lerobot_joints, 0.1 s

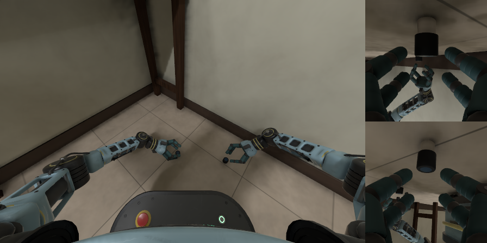R joints 51 59 -87 71 -49 63 -30, 415 -274 82, -12 68 -72, -96 -25 -7, 32, tips 19 -24 131, 19 25 131, -19 25 131, -19 -24 131. L joints 43 30 -79 61 -48 49 -15, 456 32 61, -4 -85 -52, 100 -5 0, 44, tips 19 30 131, 19 -30 131, -19 -30 131, -19 29 131. Torso joints 35. Base. Head 0 50. Camera 129 -1 731, 64 0 -77, 0 -100 0
{"right_j1.pos": 50.6, "right_j2.pos": 59.5, "right_j3.pos": -86.6, "right_j4.pos": 71.1, "right_j5.pos": -49.0, "right_j6.pos": 62.9, "right_j7.pos": -30.1, "right_grip.pos": 29, "right_thumb_x.pos": 18.6, "right_thumb_y.pos": -23.7, "right_thumb_z.pos": 131.0, "right_index_x.pos": 18.6, "right_index_y.pos": 24.6, "right_index_z.pos": 130.9, "right_middle_x.pos": -18.6, "right_middle_y.pos": 24.7, "right_middle_z.pos": 130.8, "right_ring_x.pos": -18.6, "right_ring_y.pos": -24.1, "right_ring_z.pos": 130.9, "left_j1.pos": 42.7, "left_j2.pos": 30.0, "left_j3.pos": -78.7, "left_j4.pos": 61.3, "left_j5.pos": -47.9, "left_j6.pos": 48.5, "left_j7.pos": -14.7, "left_grip.pos": 39, "left_thumb_x.pos": 18.8, "left_thumb_y.pos": 29.6, "left_thumb_z.pos": 130.7, "left_index_x.pos": 18.6, "left_index_y.pos": -30.2, "left_index_z.pos": 131.0, "left_middle_x.pos": -18.6, "left_middle_y.pos": -29.7, "left_middle_z.pos": 130.8, "left_ring_x.pos": -18.6, "left_ring_y.pos": 29.5, "left_ring_z.pos": 130.8, "t1.pos": 35.1, "forward.pos": 0.0, "left.pos": 0.0, "turn_left.pos": 0.0, "pan.pos": -0.1, "tilt.pos": 49.9}

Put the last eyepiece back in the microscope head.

{"right_j1.pos": 58.8, "right_j2.pos": 63.6, "right_j3.pos": -93.3, "right_j4.pos": 88.2, "right_j5.pos": -71.6, "right_j6.pos": 54.0, "right_j7.pos": -15.6, "right_grip.pos": 20, "right_thumb_x.pos": 18.6, "right_thumb_y.pos": -18.7, "right_thumb_z.pos": 130.0, "right_index_x.pos": 18.6, "right_index_y.pos": 16.6, "right_index_z.pos": 128.9, "right_middle_x.pos": -18.6, "right_middle_y.pos": 15.7, "right_middle_z.pos": 128.8, "right_ring_x.pos": -18.6, "right_ring_y.pos": -15.1, "right_ring_z.pos": 128.9, "left_j1.pos": 47.3, "left_j2.pos": 36.3, "left_j3.pos": -82.6, "left_j4.pos": 70.8, "left_j5.pos": -53.9, "left_j6.pos": 45.6, "left_j7.pos": -9.1, "left_grip.pos": 39, "left_thumb_x.pos": 18.8, "left_thumb_y.pos": 29.5, "left_thumb_z.pos": 130.7, "left_index_x.pos": 18.6, "left_index_y.pos": -30.3, "left_index_z.pos": 131.1, "left_middle_x.pos": -18.6, "left_middle_y.pos": -29.2, "left_middle_z.pos": 130.9, "left_ring_x.pos": -18.6, "left_ring_y.pos": 29.9, "left_ring_z.pos": 130.9, "t1.pos": 35.0, "forward.pos": 0.0, "left.pos": 0.1, "turn_left.pos": 0.0, "pan.pos": -0.2, "tilt.pos": 49.9}
